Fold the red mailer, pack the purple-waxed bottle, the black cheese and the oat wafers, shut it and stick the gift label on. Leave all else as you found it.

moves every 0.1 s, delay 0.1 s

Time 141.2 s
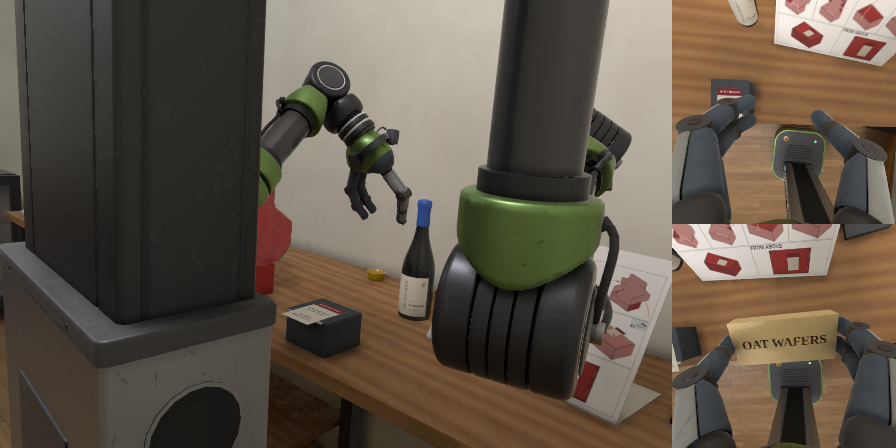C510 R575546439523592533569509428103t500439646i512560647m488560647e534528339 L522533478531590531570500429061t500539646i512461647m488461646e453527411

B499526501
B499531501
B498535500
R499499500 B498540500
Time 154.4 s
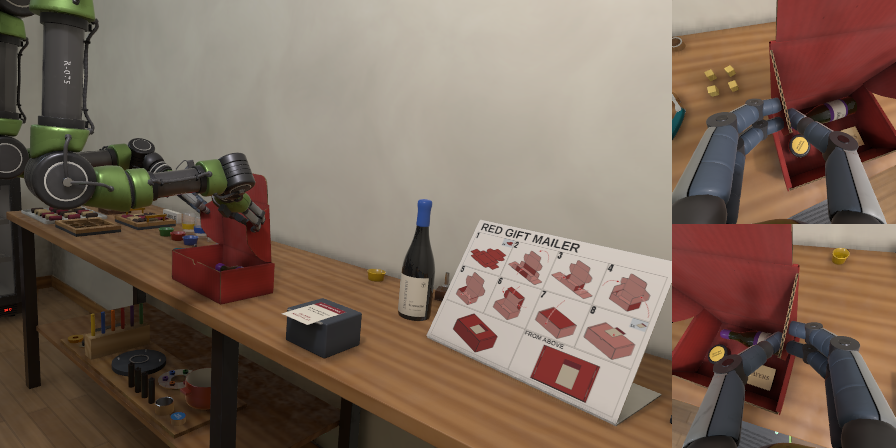C510 R447563577534565568590500456000t500494644i512512646m488509644e378528478 L407563619569565532542500409000t500508644i512490644m488494644e301528555

R480522487497499501500 L485523481499501503500
R481525487497499502500 L485526481499501503500i500518492
R482528487497499502500 L486528483499501503500i500517493
R485530489497498502500 L488530485498501503500i500520491m500502500
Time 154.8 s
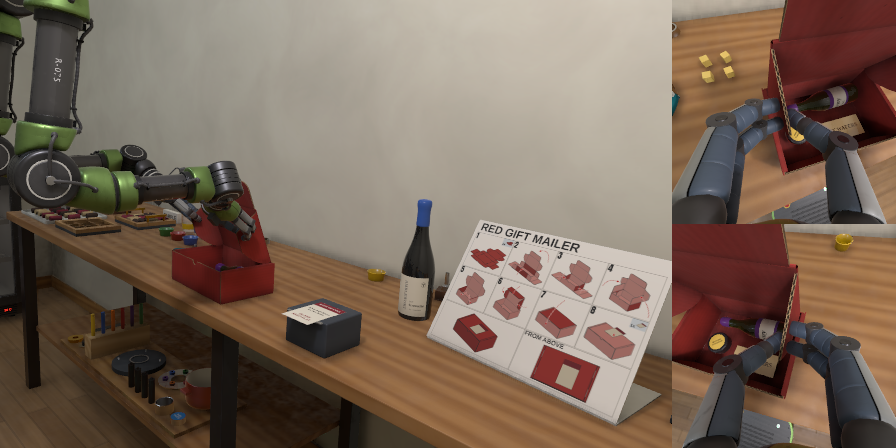C510 R442569573534566567589500455000t500494644i512513646m488509645e373527474 L402569614568566532542500409000t500508643i512489645m488494644e297527551

R487532491497498502500i500479492m500499500 L490531487i500517493
R489533492 L492532489498502503500
R490532493497499501500 L493531490499502503500t500491496i500513495m500501500
R492525496 L495524492t500497499i500505499
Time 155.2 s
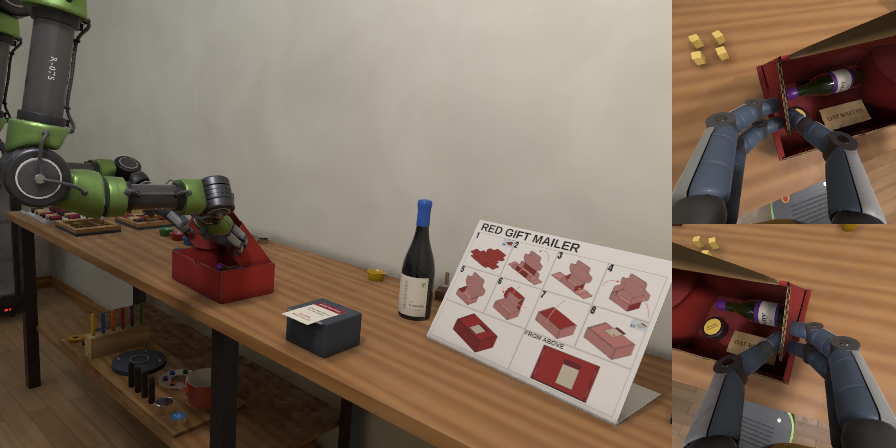C510 R438578569532568566590500456000t500494644i512513646m488509645e370526472 L398578610567568531542500409000t500508643i512488644m488493645e294526549

Lt500501500i500499500m500499500
Lt500502500i500498500m500498500
R498504501499498501500 L500503499t500503500i500498500m500496500
Ri500478491 Lt500504500i500497500m500495500
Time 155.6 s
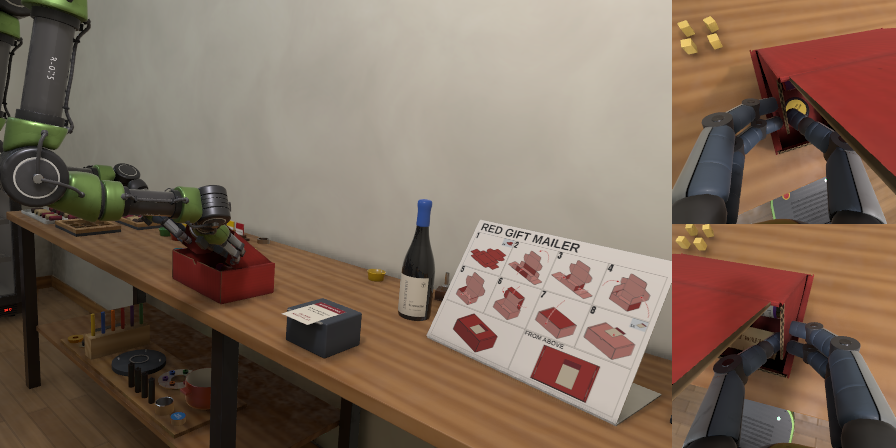C510 R437583568533569565589499455000t500494644i512512646m488509645e370526471 L397583609566569530541500409004t500510644i512485645m488492645e294526548

Lt500507501i500495501m500492501
Ri500477490 Lt500507501i500494501m500492501
Ri500478491m500499500 Lt500506501i500494501
Li500496501
